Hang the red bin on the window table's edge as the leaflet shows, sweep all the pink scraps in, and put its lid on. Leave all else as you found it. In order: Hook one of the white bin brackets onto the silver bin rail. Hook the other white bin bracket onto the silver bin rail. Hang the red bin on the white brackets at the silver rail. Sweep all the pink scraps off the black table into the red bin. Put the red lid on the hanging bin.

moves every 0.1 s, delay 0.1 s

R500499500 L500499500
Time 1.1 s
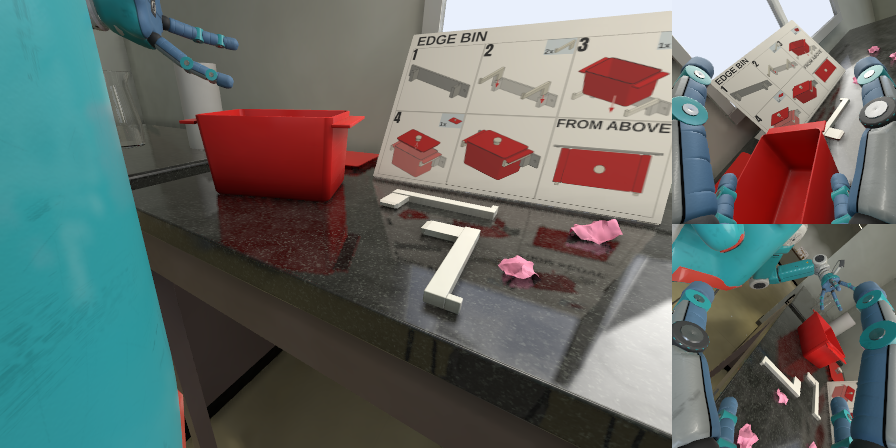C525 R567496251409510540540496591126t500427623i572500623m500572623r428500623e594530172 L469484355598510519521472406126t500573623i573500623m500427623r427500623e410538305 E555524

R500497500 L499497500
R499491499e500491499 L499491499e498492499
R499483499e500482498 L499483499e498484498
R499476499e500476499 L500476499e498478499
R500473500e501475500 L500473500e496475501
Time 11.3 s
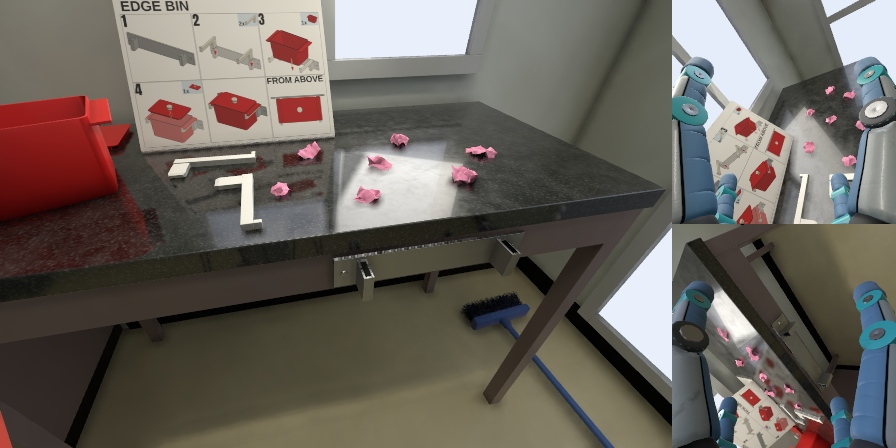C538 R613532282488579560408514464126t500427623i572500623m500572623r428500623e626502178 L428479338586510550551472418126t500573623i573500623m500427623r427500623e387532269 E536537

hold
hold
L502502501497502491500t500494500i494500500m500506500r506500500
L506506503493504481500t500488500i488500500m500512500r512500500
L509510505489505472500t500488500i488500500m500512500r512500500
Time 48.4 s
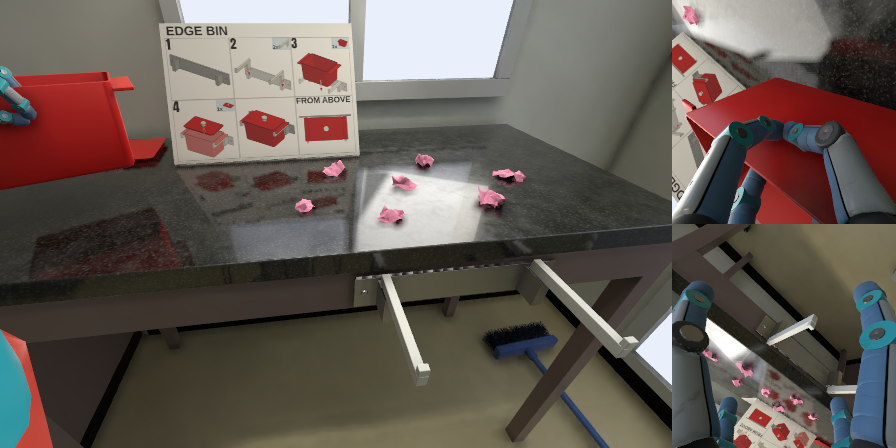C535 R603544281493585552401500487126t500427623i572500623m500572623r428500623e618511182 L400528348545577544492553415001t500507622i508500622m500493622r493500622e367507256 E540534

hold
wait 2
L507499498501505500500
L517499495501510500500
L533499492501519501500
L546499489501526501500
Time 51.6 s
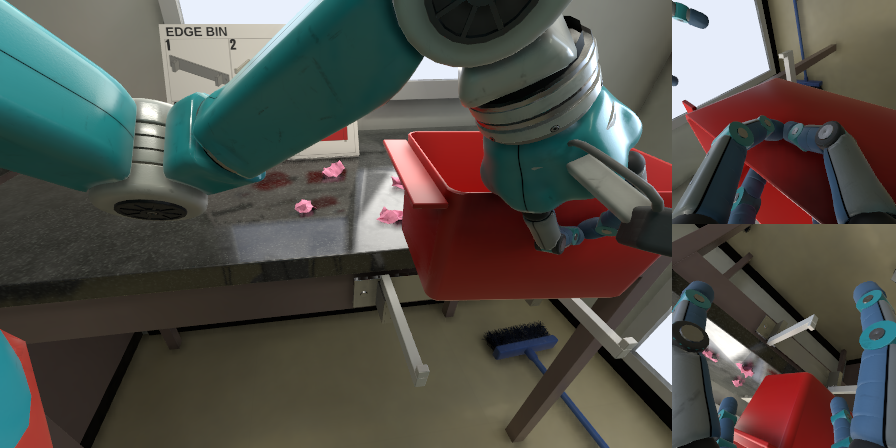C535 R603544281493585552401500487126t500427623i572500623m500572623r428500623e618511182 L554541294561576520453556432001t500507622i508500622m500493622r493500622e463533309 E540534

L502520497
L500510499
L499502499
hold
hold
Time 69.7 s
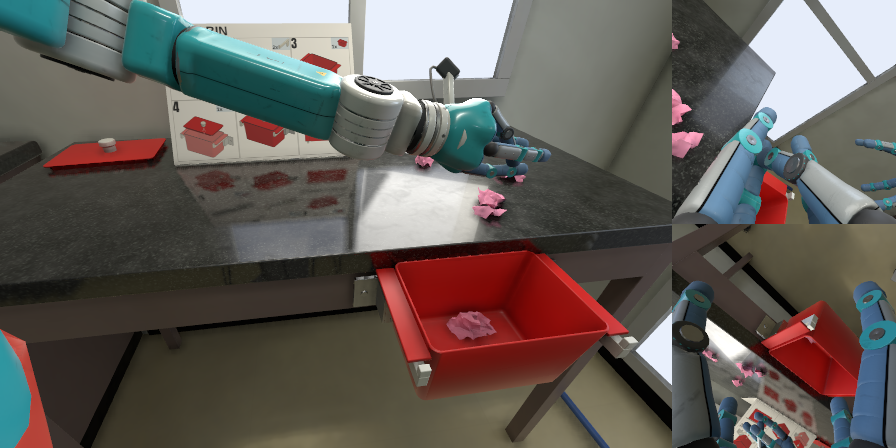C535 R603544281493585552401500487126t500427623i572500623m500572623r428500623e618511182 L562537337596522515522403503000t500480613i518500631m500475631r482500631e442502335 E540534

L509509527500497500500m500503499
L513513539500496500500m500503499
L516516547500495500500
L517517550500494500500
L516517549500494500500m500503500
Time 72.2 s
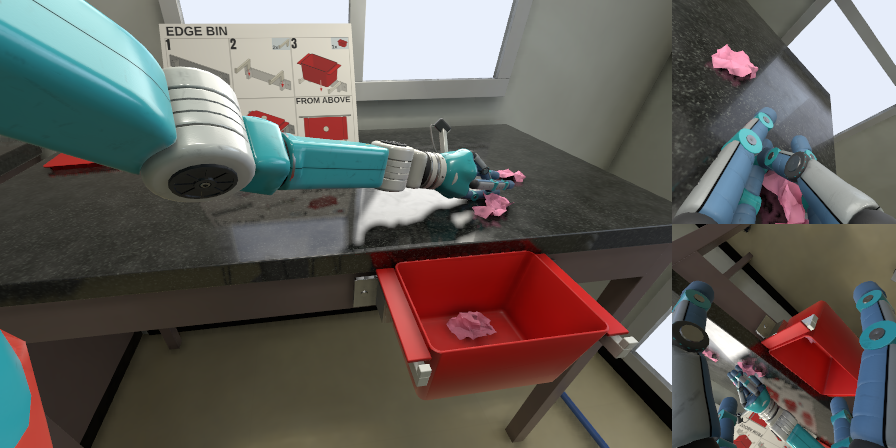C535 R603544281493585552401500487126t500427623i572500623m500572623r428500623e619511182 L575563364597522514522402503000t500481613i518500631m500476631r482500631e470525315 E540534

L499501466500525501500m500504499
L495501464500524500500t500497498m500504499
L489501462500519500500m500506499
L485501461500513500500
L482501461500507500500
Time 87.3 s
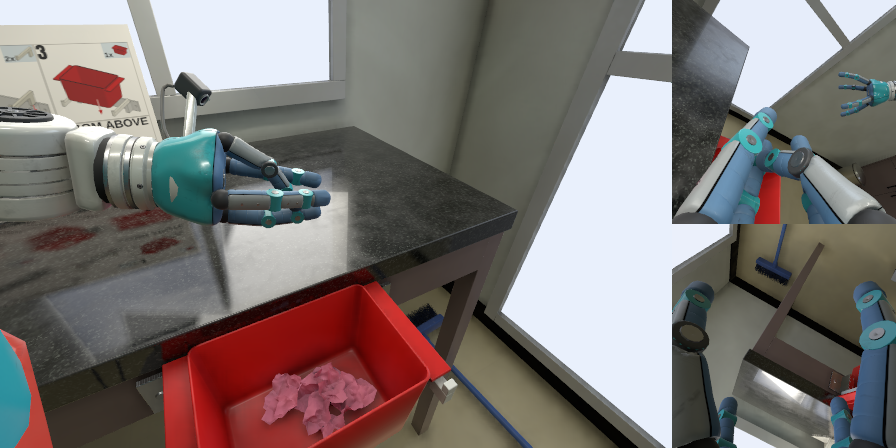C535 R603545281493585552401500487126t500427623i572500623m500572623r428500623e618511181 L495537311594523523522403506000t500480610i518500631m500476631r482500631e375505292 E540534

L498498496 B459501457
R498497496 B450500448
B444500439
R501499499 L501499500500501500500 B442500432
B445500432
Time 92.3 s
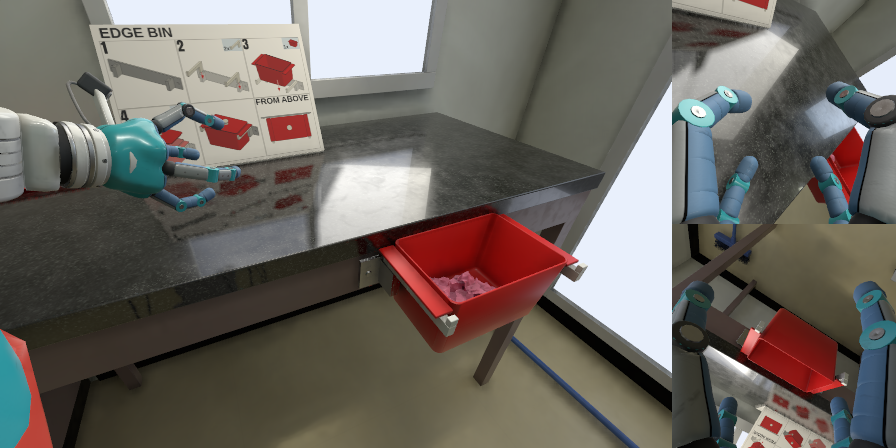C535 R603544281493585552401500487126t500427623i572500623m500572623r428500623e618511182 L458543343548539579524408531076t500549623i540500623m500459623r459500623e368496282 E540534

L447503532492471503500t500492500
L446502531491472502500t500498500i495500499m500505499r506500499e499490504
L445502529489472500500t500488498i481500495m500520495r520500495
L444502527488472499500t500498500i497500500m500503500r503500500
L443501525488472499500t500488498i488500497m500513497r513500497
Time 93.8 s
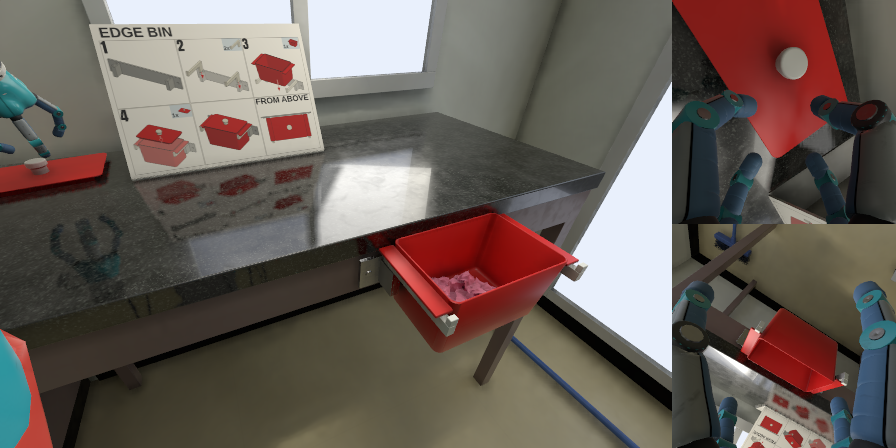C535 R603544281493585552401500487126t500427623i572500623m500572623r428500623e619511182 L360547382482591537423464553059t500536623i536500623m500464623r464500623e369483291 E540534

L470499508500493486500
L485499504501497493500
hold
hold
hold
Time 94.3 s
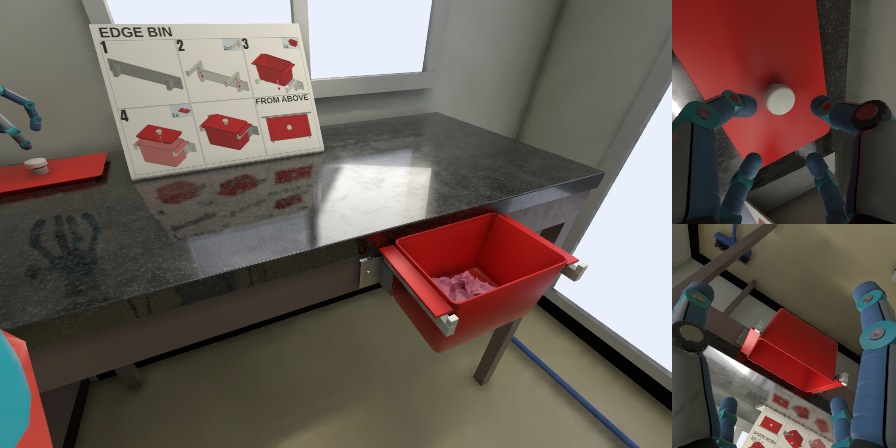C535 R603544281493585552401500487126t500427623i572500623m500572623r428500623e618511182 L353547384492593537416474548059t500536623i536500623m500464623r464500623e371487294 E540534

hold
hold
hold
L501499500
hold
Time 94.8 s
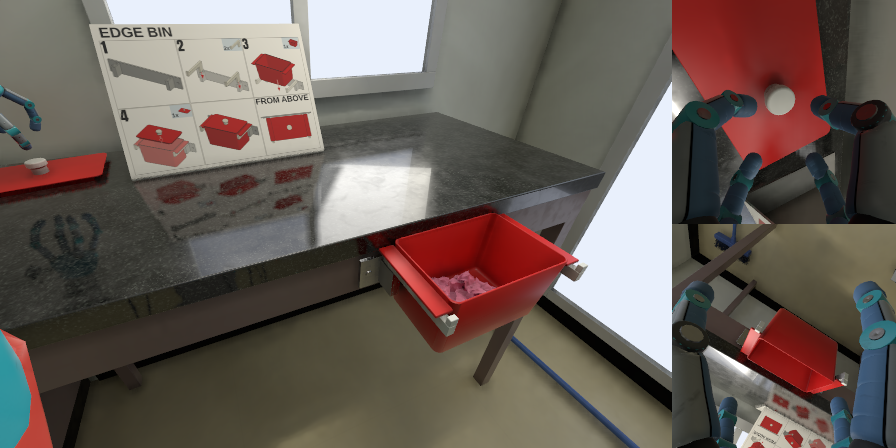C535 R603544281493585552401500487126t500427623i572500623m500572623r428500623e619511182 L353547384492593537416474548059t500536623i536500623m500464623r464500623e371487294 E540534

L500499500
hold
Lt500498500i499500500m500501500r501500500
L499504501t500495500i495500500m500505500r505500500
L498511502500499500500t500495500
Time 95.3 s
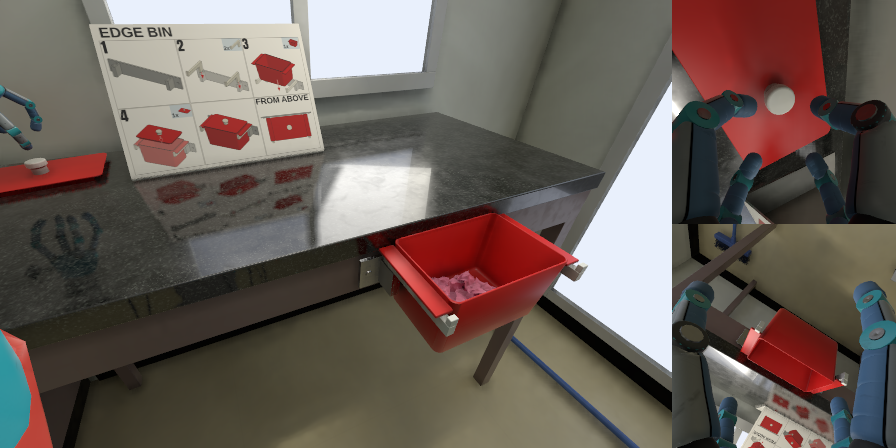C535 R603544281493585552401500487126t500427623i572500623m500572623r428500623e618511182 L353548384492593537416474548056t500534623i535500623m500465623r465500623e371487295 E540534

L497520505500498500500t500495500i495500500r505500500
L497526507500498500500m500502500
L497526508t500492497i490500497m500510497r510500497
L497522508t500498500i497500500m500504500r503500500
L498515506t500491501i490500501m500510501r509500501
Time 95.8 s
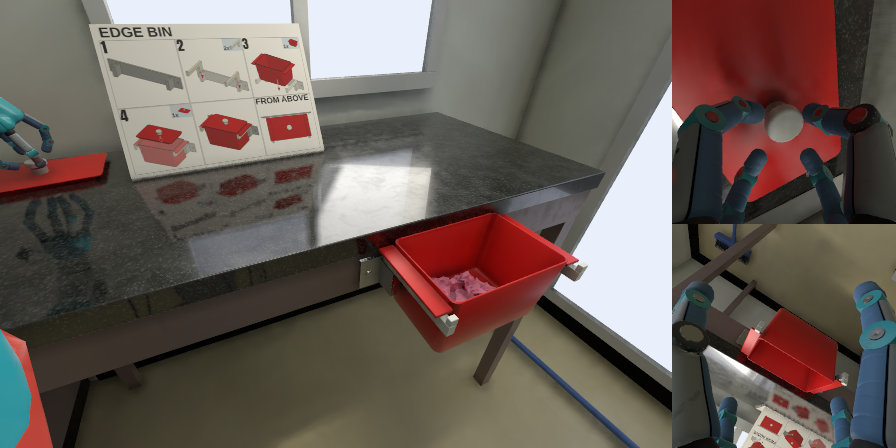C535 R603544281493585552401500487126t500427623i572500623m500572623r428500623e618511182 L352560388491593536415474546039t500526622i526500622m500474621r474500622e377495301 E540534

L498509503t500491502i491500502m500508502r509500502
L499503501t500489500i489500500m500511500r511500500
Lt500496497i494500497m500506497r506500497
Lt500487491i480500488m500519488r519500488
Lt500478484i469500477m500531477r530500477
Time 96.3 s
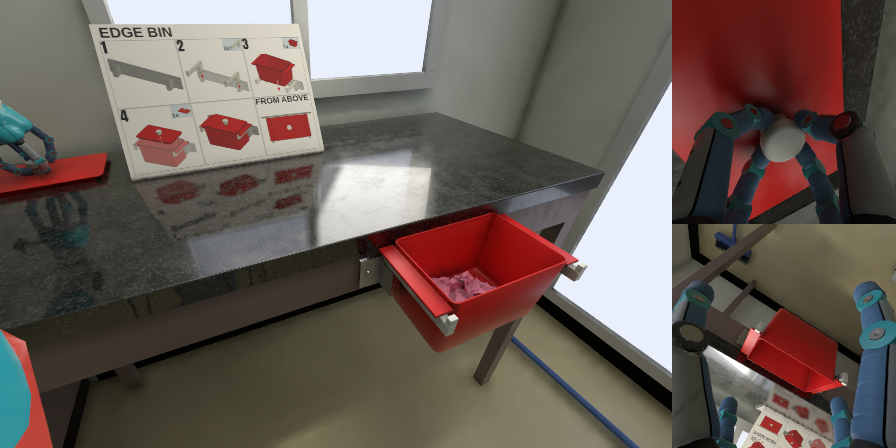C535 R603544281493585552401500487126t500427623i572500623m500572623r428500623e619511182 L351563389491593536415474546026t500519622i520500623m500480622r481500622e379497303 E540534

Lt500476484i467500475m500532476r532500476
Lt500477485m500532477
L499495500i467500476
L499490500t500481489i471500481m500528482r527500482
L500479500t500486492i476500485m500523486r522500487
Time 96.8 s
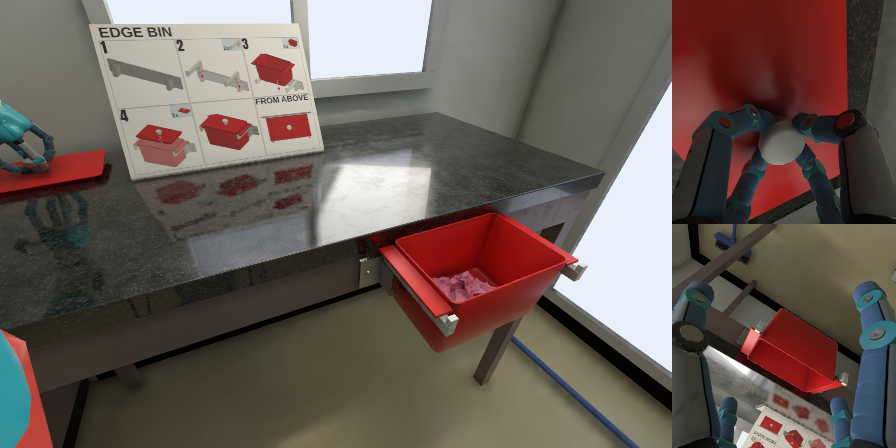C535 R603544281493585552401500487126t500427623i572500623m500572623r428500623e619511182 L351562389491593536415474546024t500518621i519500622m500481622r482500621e379497303 E540534

L500469499
L500470499t500485492i475500485m500524486
L500477499t500482489i472500481m500527482r526500483
L500487500t500479487i469500478m500530479r529500480
Lt500478486i467500476m500532477r531500478
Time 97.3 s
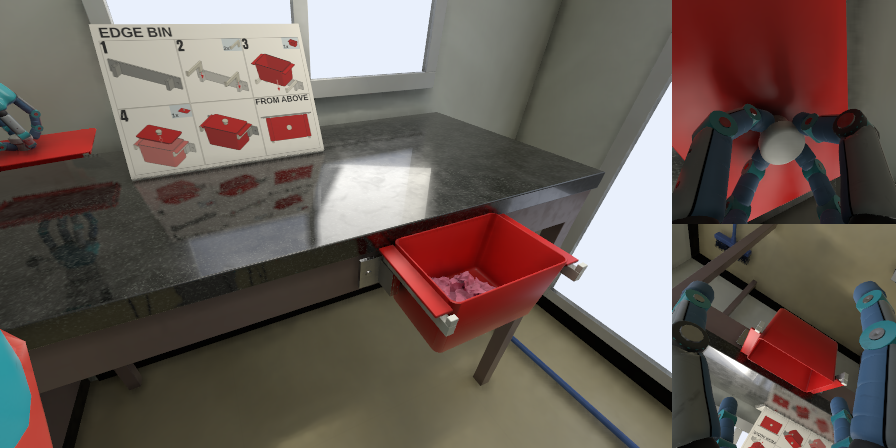C535 R603544281493585552401500487126t500427623i572500623m500572623r428500623e618511182 L351549389491593536415474546024t500518621i519500622m500481621r482500621e375489301 E540534

hold
hold
Lm501532476
hold
L499499499
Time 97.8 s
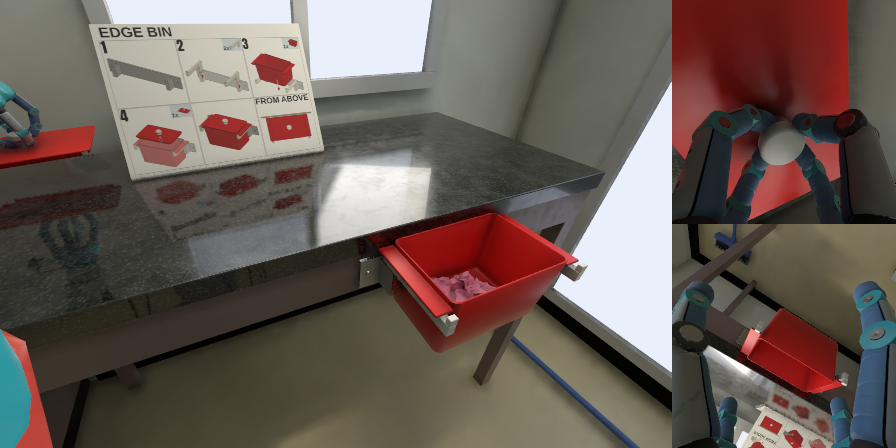C535 R603544281493585552401500487126t500427623i572500623m500572623r428500623e618511182 L351549389491593536415474546024t500518621i519500622m500481621r482500621e375489301 E540534

hold
hold
L504498492
L511497483
L520496469
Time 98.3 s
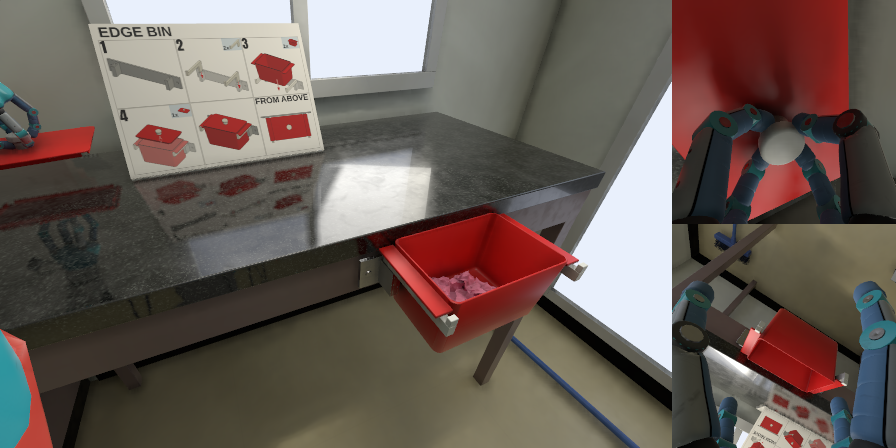C535 R603544281493585552401500487126t500427623i572500623m500572623r428500623e618511182 L353549386491593536415474546024t500518621i519500622m500481621r482500621e372488296 E540534

L528496458499500500500
L534496452e480491453
L539495452e487512454
L544496457499501499500e494526460
L549497464499502499500t500479487i467500475m501533476r530500479e500529471
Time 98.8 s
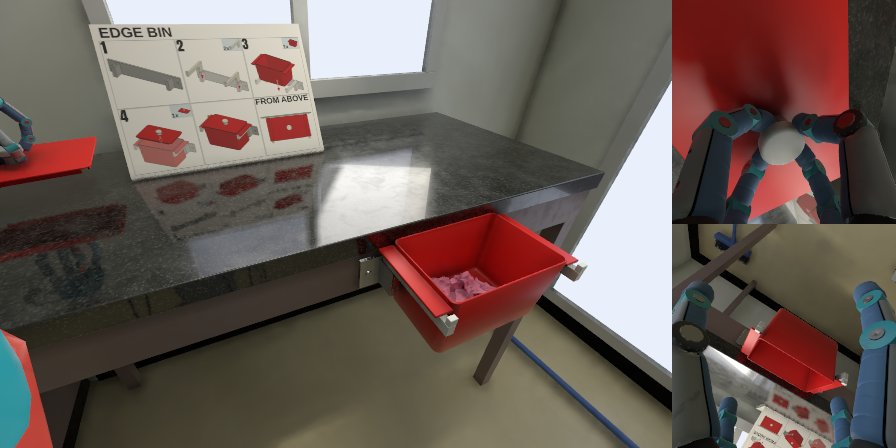C535 R603544281493585552401500487126t500427623i572500623m500572623r428500623e619511182 L372548362491593535415474546024t500518621i519500622m500481621r482500621e363490273 E540534

L554499471499503499500e502520485
L558499477500504500500
L561500482499505500500m501533476
L562500488499505499500m501533475
L562500495499506499500m501533475
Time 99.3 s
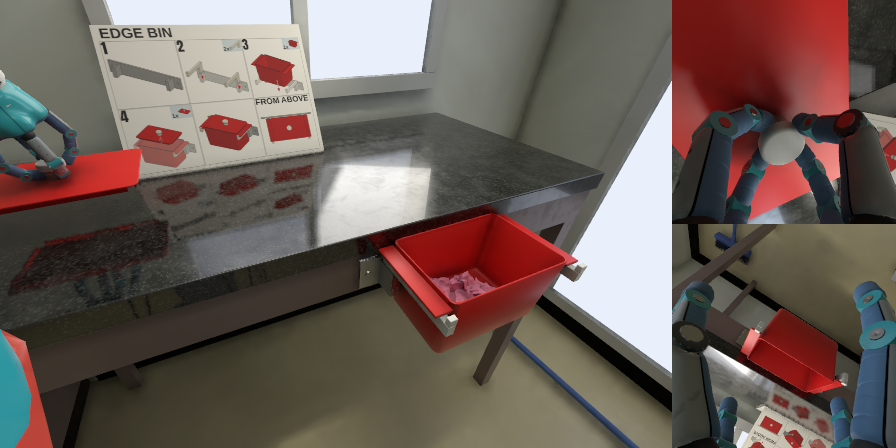C535 R603544281493585552401500487126t500427623i572500623m500572623r428500623e618511182 L403548351494593535419475553024t500518621i519500622m500481621r482500621e365496273 E540534

L562499499499506499500m501533475
L563499501499507500500m501533475e518507545
L564499503500507500500m501533475e523509548
L563499505500507499500m502533475e529510549
L562499505499507499500m502533475e535509549
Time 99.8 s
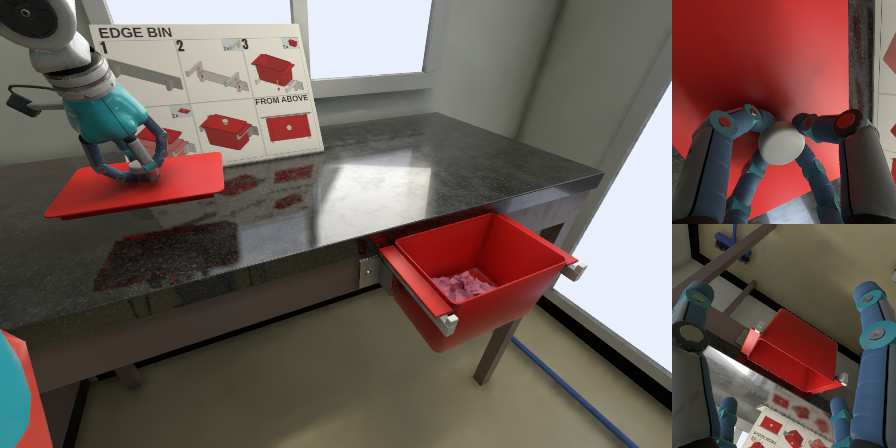C535 R603544281493585552401500487126t500427623i572500623m500572623r428500623e618511182 L438549351498594535426475562024t500518621i519500622m500481621r482500621e376499297 E540534

L562499506499506499500t500479488m502533475e540510547
L563498506500506499500m502533475e545517542
L564498505500506499500m502533475e551524536
L564498503500506500500m502533475e555525531
L564497501499506500500m502533475e558521527
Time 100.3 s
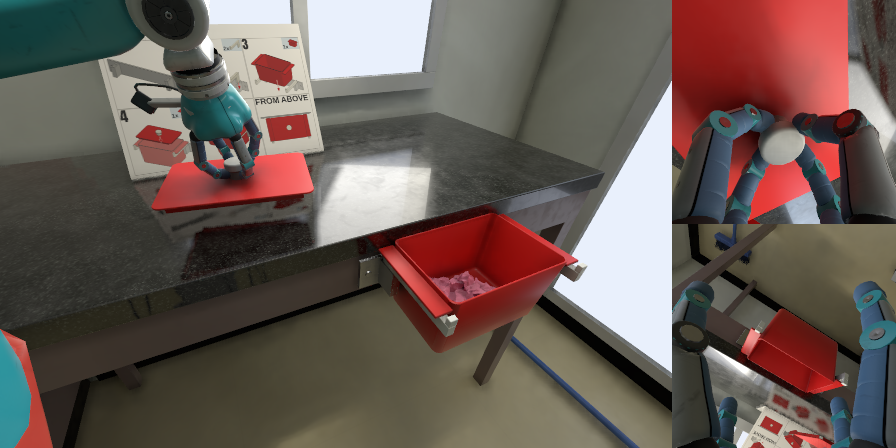C535 R603544281493585552401500487126t500427623i572500623m500572623r428500623e618511182 L472549354502594534433476570024t500518621i519500622m500481621r482500621e401509319 E540534

L563497499499505499500m502533475e558518522
L563498496500504499500m502533475e559515517
L562498493500504499500m502533475e559511512
L562498490m502533475
L562498487m502533475
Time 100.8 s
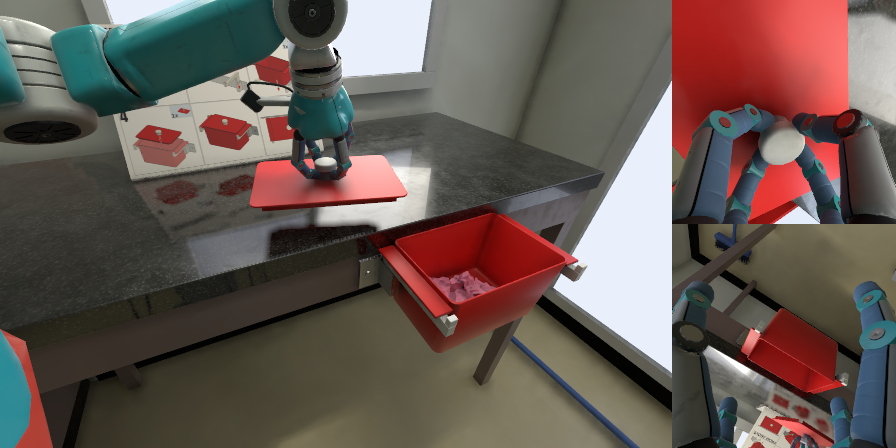C535 R603544281493585552401500487126t500427623i572500623m500572623r428500623e618511182 L506549352505594533438477575024t500518621i519500622m500481621r482500621e434516327 E540534

L561500483499499500500m502533475
L560501481499497499500m502533475
L559504481499493499500m502533475
L559507481499489499500m502533475
L559510480499486500500m502533475r530500480
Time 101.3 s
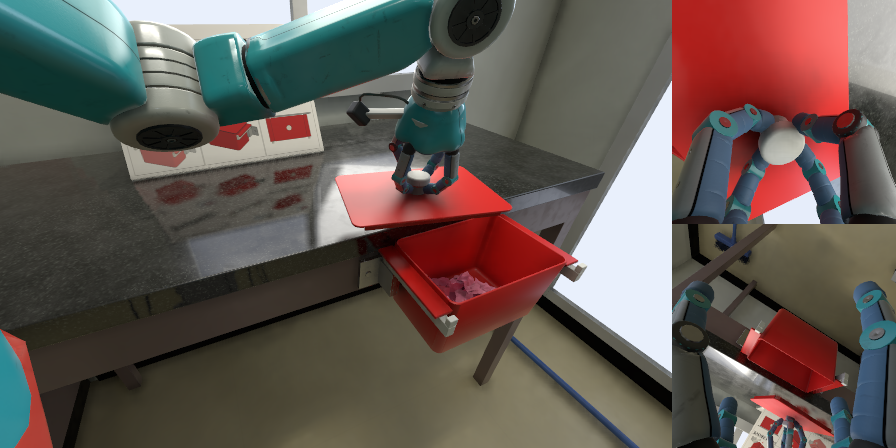C535 R603544281493585552401500487126t500427623i572500623m500572623r428500623e618511182 L539552342502595531431478569024t500518621i519500622m500481621r482500621e467516323 E540534

L555513481499485500500m502533475
L541519485499488499500i466500474m502533475
L526525491500492499500m502533475
L511524496500496499500m502533475
L503519498m502533475
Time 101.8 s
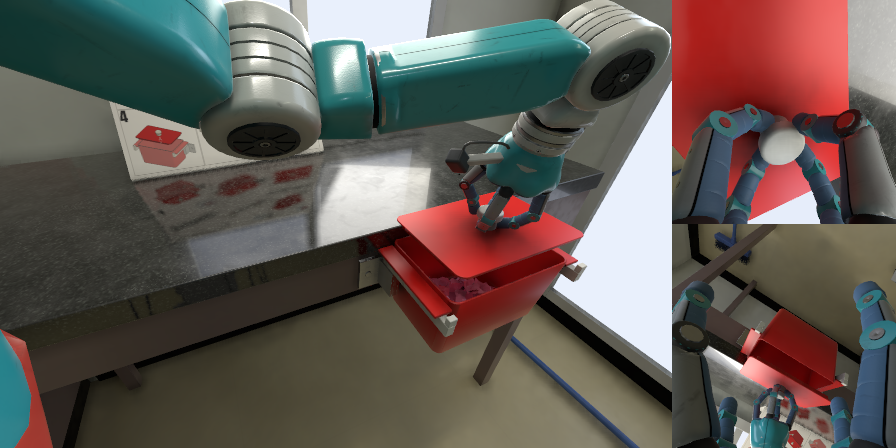C535 R603544281493585552401500487126t500427623i572500623m500572623r428500623e618511182 L558563336496595530419479555024t500518621i519500622m500481621r482500621e488514312 E540534

L499510500m502533475
L498503500m502533474
L499499500m502533474
Lm502533474
Lm502533475
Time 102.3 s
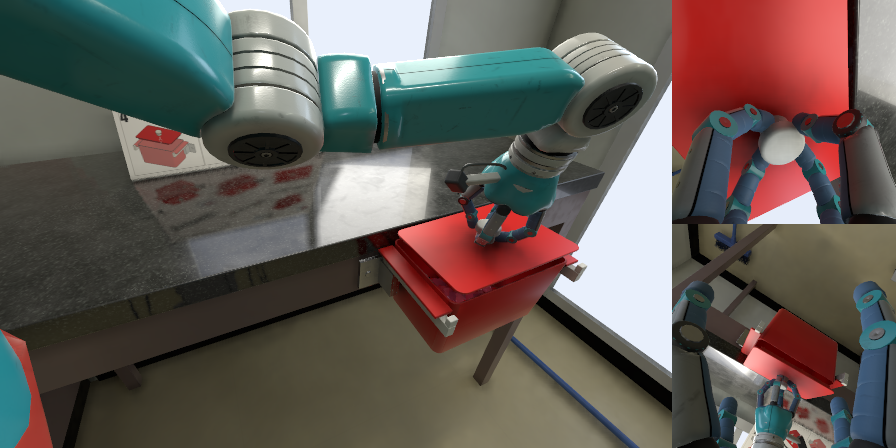C535 R603544281493585552401500487126t500427623i572500623m500572623r428500623e618511182 L558567336496595530419479555024t500518621i519500622m500481621r482500621e488515311 E540534

L499501501501500500500m503533474
L499504502501500501500m503533474
L499507502501500501500t501480488m503533474
L499508502m503533474
L499508500m503533474
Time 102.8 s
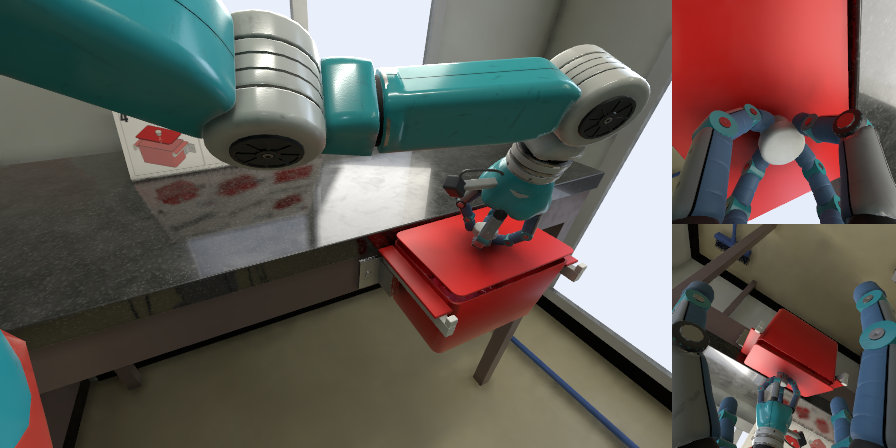C535 R603544281493585552401500487126t500427623i572500623m500572623r428500623e618511182 L558570337495595532420478555024t500518621i519500622m500481621r482500621e489516310 E540534

L499506499i466500473m503533474
L500504499m503533474
L500503500m503533474
L500501500501500500500m503533474
Lm503533474
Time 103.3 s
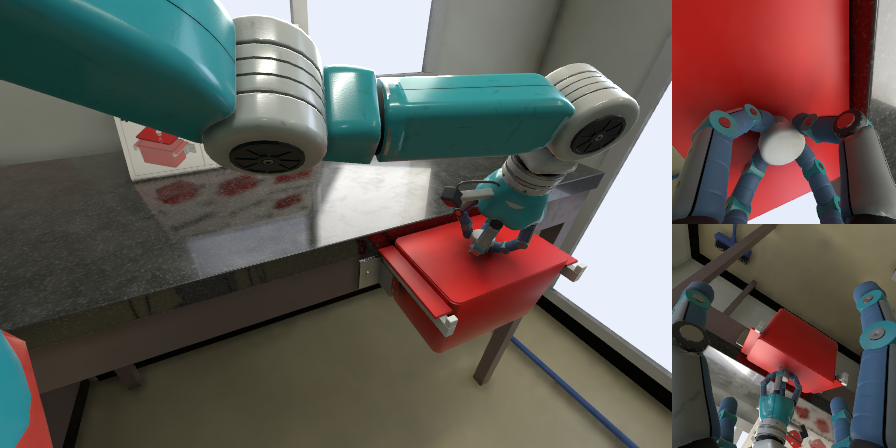C535 R603544281493585552401500487126t500427623i572500623m500572623r428500623e618511182 L558572337495595532420477555024t500518621i519500621m500481621r482500621e489516309 E540534

Lm503533474
Li466500474m503533474
Lt500484492i473500482m502527482r523500487
L498500499t500495498i490500496m501510496r509500497
Lt500501500i501500500m500499500r499500500
Lt500502500i502500500m500498500r498500500
L499499500t500503500i503500500m500497500r497500500
L499493499t500504500i503500500m500497500r497500500
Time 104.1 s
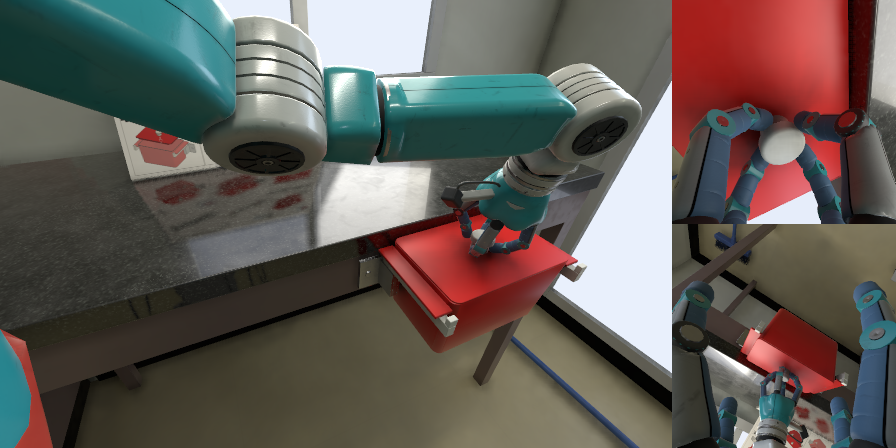C535 R603544281493585552401500487126t500427623i572500623m500572623r428500623e618511182 L558572337495594533420477555029t500521622i522500622m500479622r479500622e489516309 E540534

L499485497t500509501i509500501m500491501r491500501
L500474495500501498500t500508501m500491501r491500501
L500464495500502495500t500506501i507500501
L502458501500504491500t500503501r496500501
L505455507499506486500
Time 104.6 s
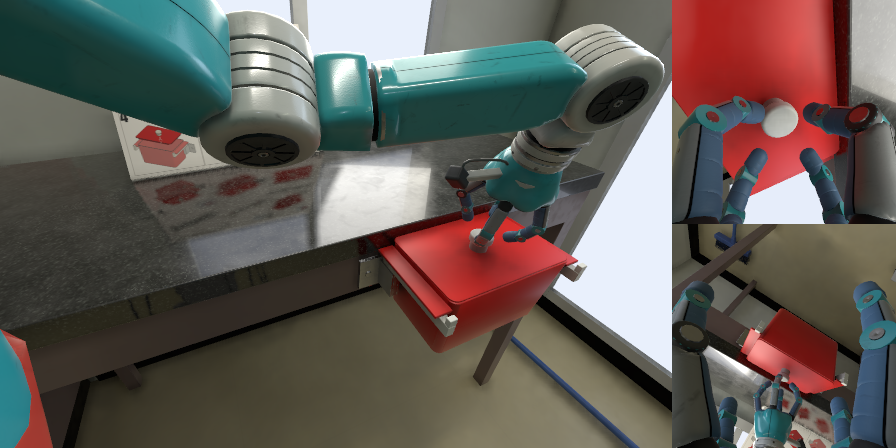C535 R603544281493585552401500487126t500427623i572500623m500572623r428500623e618511182 L558560336501595532420481557047t500530623i530500623m500469623r470500623e485515314 E540534

L509456514499506484500t500501500
L511461518500506485500t500501500r499500500
L510470515500505489500
L506481510500503493500
L503490504500501496500
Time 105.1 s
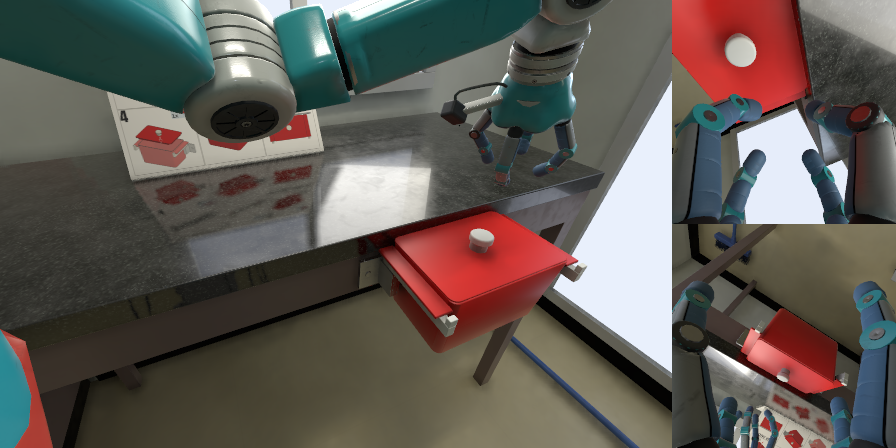C535 R603544281493585552401500487126t500427623i572500623m500572623r428500623e618511182 L564541343527592530424501565050t500531623i532500623m500469623r469500623e480511320 E540534

hold
hold
hold
hold
hold
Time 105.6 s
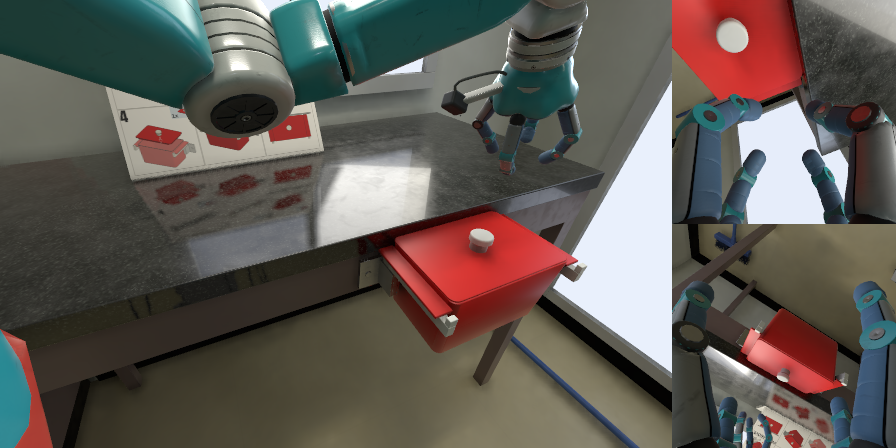C535 R603544281493585552401500487126t500427623i572500623m500572623r428500623e618511182 L565540344529591530424503565050t500532623i532500623m500469623r468500623e480511320 E540534

hold
hold
hold
hold
hold
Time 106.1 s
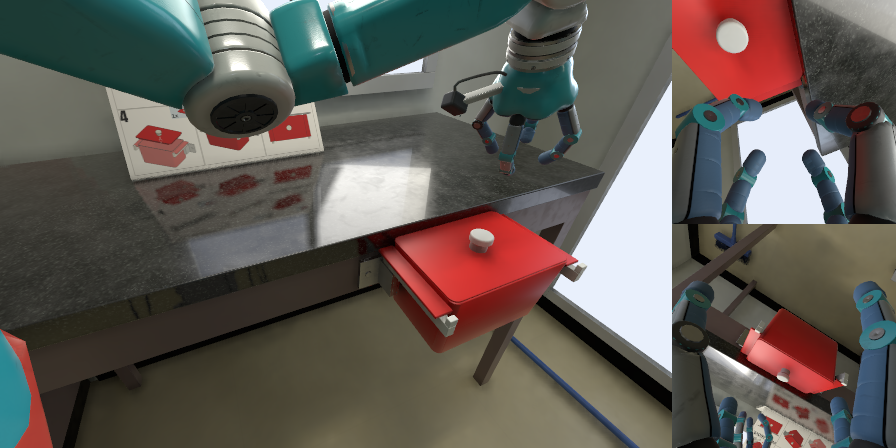C535 R603544281493585552401500487126t500427623i572500623m500572623r428500623e618511182 L565540344529591530424503565050t500532623i532500623m500469623r468500623e480511320 E540534

hold
hold
hold
hold
hold
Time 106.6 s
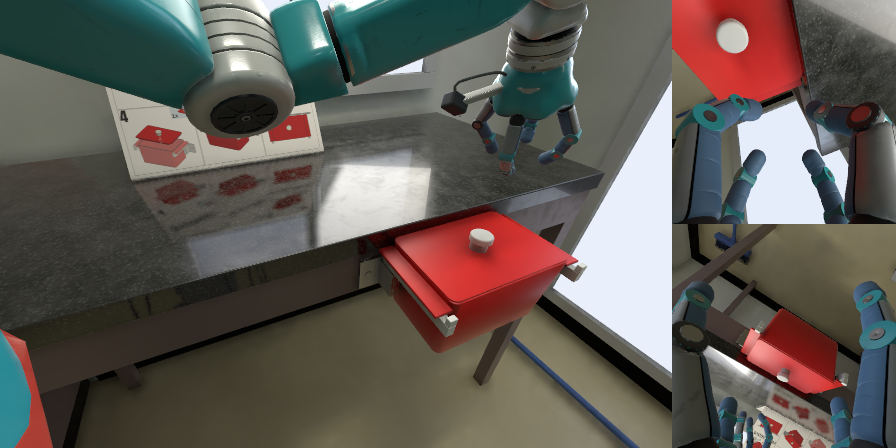C535 R603544281493585552401500487126t500427623i572500623m500572623r428500623e618511182 L565540344529591530424503565050t500532623i532500623m500469623r468500623e480511320 E540534

done
